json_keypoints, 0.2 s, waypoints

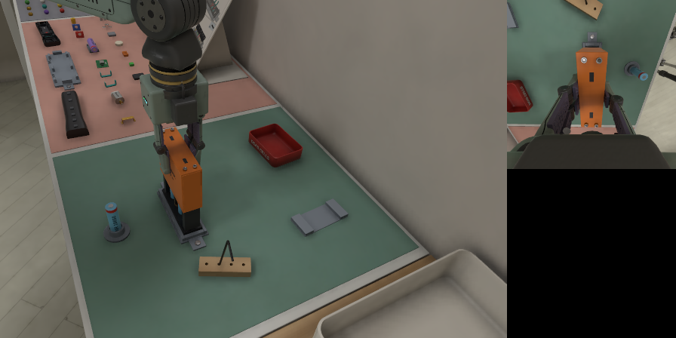R 650 5 132, 0 0 -100, -100 0 0, 33. Base. Camera 499 -463 551, 40 63 -66, 88 -47 9
{"arm": {"points": [649.4, 4.8, 252.3, 676.4, 5.3, 132.4, 623.6, 5.0, 132.1]}, "base": [0.0, 0.0, 0.000]}

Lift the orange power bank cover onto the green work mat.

{"arm": {"points": [649.9, 4.6, 281.6, 660.3, 5.1, 161.6, 640.3, 5.0, 161.6]}, "base": [-0.2, 0.0, 0.000]}
